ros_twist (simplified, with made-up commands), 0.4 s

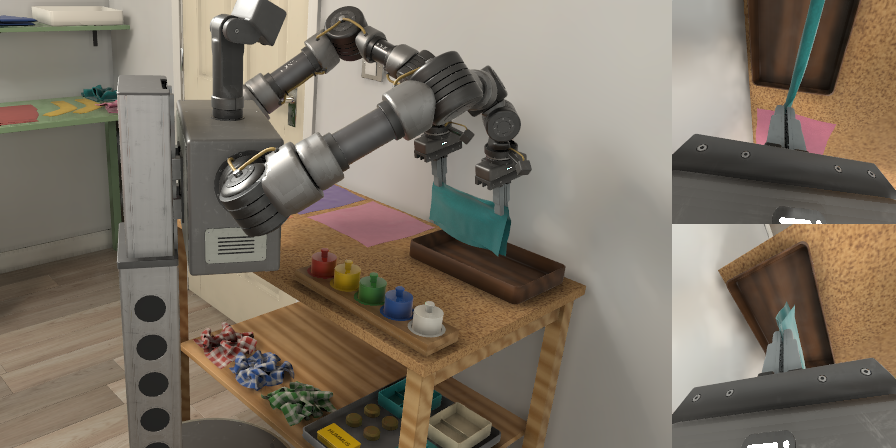R 643 -103 183, 21 9 -97, -93 -30 -23, 2. L 578 92 187, 21 9 -97, -93 -29 -23, 2. Base. Camera -117 -1384 687, 26 89 -36, 96 -26 6

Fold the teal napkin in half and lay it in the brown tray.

right_twist: {linear: {x: 0.146, y: 0.005, z: 0.005}, angular: {x: 0.07, y: -0.23, z: 0.16}}
right_gripper: {position: 0.004}
left_twist: {linear: {x: 0.112, y: -0.008, z: -0.001}, angular: {x: 0.06, y: -0.24, z: 0.18}}
left_gripper: {position: 0.004}
cmd_vel: {linear: {x: 0.000, y: 0.000}, angular: {z: 0.000}}
